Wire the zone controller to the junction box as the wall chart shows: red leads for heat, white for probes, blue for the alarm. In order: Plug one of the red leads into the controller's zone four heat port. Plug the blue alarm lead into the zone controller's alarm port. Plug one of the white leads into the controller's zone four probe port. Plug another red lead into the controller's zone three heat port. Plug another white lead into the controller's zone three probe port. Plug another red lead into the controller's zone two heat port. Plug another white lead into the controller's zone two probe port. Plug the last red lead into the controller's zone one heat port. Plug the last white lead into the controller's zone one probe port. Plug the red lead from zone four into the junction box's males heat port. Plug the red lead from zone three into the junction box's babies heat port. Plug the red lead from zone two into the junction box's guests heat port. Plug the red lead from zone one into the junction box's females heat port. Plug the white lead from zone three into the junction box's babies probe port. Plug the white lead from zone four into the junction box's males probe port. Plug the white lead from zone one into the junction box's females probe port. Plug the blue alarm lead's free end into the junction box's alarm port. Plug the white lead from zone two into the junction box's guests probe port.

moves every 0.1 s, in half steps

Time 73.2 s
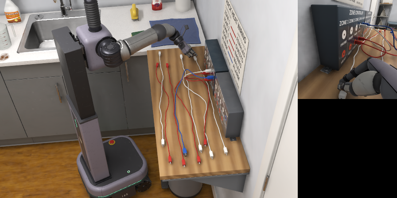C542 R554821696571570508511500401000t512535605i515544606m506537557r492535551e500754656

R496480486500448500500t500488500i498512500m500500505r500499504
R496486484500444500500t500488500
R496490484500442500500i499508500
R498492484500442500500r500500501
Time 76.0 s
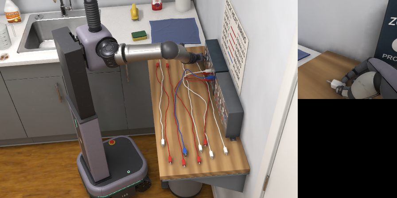C542 R554826693488570570598500518004t513528605i513551606m506537562r492534556e511749607

Rt500504499i501494498
Rt501509497i502489496m500500498r500500498
Rt501511496i502488495m500500497
R496498500t501514495i502485495r500500497
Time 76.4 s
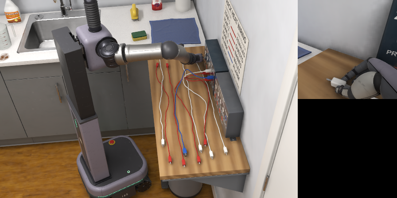C542 R554827694487571569598500518003t513528605i514550606m506537561r492534554e512749608

R490478499500504500500t500515495i502484494m500500497
R481452496500510500500t500516495m500500497r500500498
R475426493502528500500t501512497i502487496r500500498
R468414486500544500500t501510497i502489496m500500497r500500498e470394524
